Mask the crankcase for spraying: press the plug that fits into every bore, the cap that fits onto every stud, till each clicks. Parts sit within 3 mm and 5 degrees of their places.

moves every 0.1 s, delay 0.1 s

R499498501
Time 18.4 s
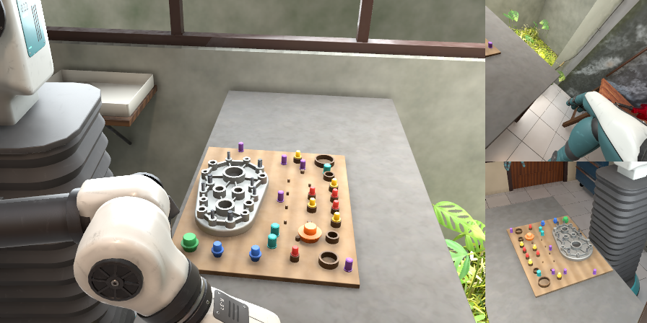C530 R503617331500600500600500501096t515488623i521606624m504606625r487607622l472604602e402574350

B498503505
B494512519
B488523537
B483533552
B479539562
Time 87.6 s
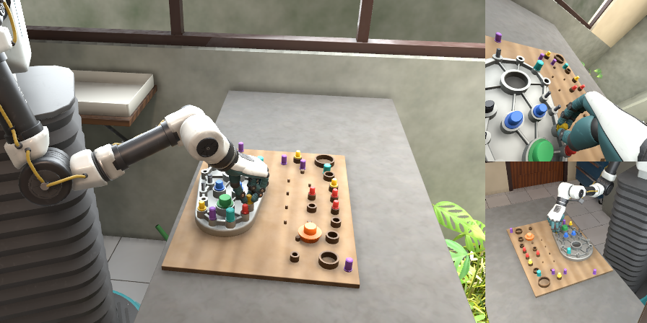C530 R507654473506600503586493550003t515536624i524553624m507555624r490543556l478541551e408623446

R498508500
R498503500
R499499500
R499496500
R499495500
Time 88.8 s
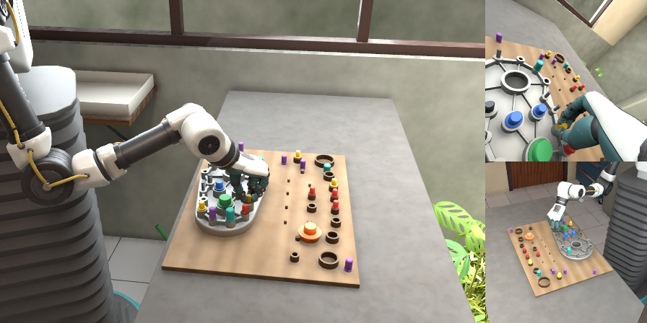C530 R507653473504600503586495550004t516536625i524555625m507556626r490543556l478542551e408623446

R499499500t500496500i500505500m500504500
R499494500t500492499i500510500m500510499r500499502l500499501
R499486500t499493499i500509500m500510499r500496504l501498504
R507481497t499496499i500505500m500505499r500499505l500499503
R521484489t499500500r500499503l501498505
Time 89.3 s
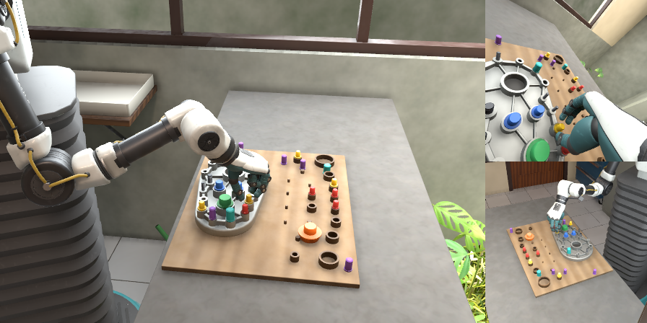C530 R507649472505600503586495550023t515528624i524565625m507567625r490541559l478540554e409623445

R536491481t500494500i500507500m500506500r500501504l500500503
R543499475l500500503
R546503474t500494500r500501503l500500502
R546505474r500500502
R542506477
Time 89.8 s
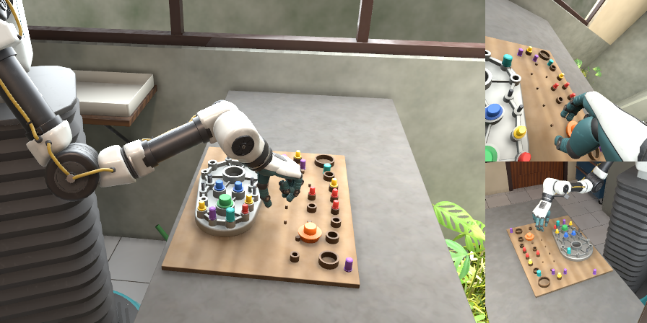C530 R525648462504600503586495550035t515522625i524572625m507572625r490542564l478540558e423616440

R537508479r500499501l501500501
R528510484r500499501
R517513490
R507512496r500499501l500499501
hold
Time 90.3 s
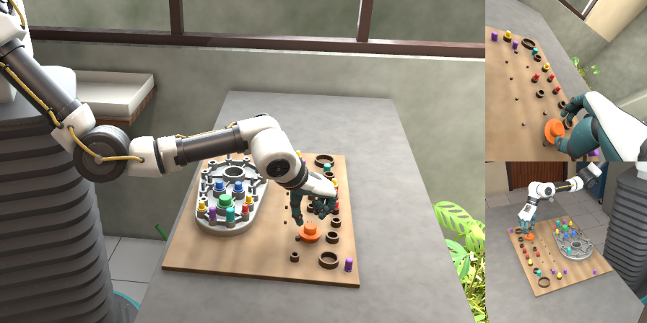C530 R540654454504600503586495550036t515521625i524572625m507573625r490540565l479540559e438607441

hold
hold
hold
R498503501
R498508502
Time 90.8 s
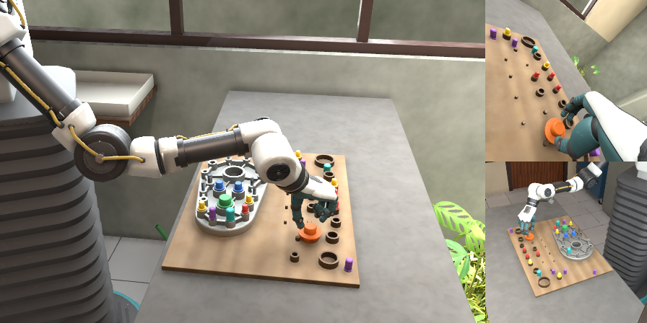C530 R540655454504600503586495550036t515521625i524572625m507573625r490540566l479539560e438607441

R498511502
R499509501t500506500i500495500m500495500
R499506501
R499502501i500495500m500495500
Rt500505500i500495500m500495500
